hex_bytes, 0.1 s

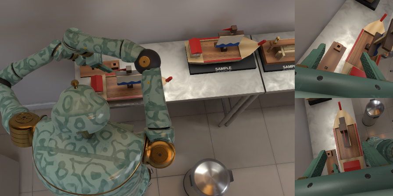R -137 1164 614, 52 85 6, 11 0 -99, 80. L -207 1268 702, 64 71 31, 43 0 -90, 80. Base. Camera 2342, 2 93 36, 100 -2 0

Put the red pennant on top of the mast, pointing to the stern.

done
